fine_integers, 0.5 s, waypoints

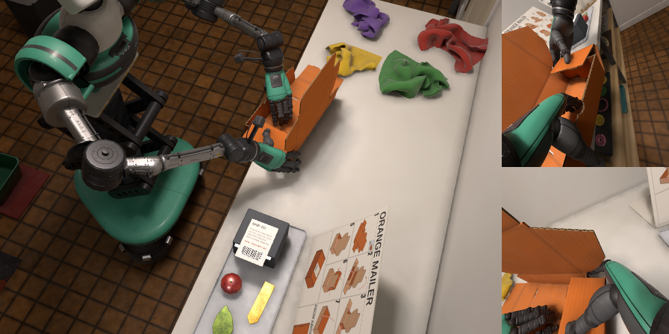R 624 -36 869, 2 84 -54, 91 -23 -33, 96, tips 18 -10 122, 21 102 125, 3 116 123, -15 131 111, -31 111 98. L 547 124 820, 3 8 -100, -51 86 5, 96, tips 16 12 123, 22 -104 125, 4 -108 125, -13 -107 122, -28 -104 102. Base. Camera 818 -865 2073, -18 51 -84, 94 34 0
62430,-3573,86872,-18701,-12037,-6817,9600,1783,-951,12242,2077,10247,12531,346,11616,12334,-1524,13057,11063,-3116,11081,9795,54682,12354,81975,-8116,29831,1055,9600,1566,1218,12302,2155,-10435,12471,367,-10799,12533,-1252,-10728,12202,-2821,-10399,10246,0,0,0

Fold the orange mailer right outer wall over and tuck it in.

61424,-6472,87503,-19477,-10627,-7060,9600,1595,-818,12269,2075,10033,12590,351,11618,12331,-1595,13073,11007,-3143,11192,9689,54090,12510,80162,-7889,30304,2036,8769,1510,1158,12340,2155,-10602,12449,991,-9536,12745,-1246,-10733,12201,-2815,-10419,10254,2,-3,0
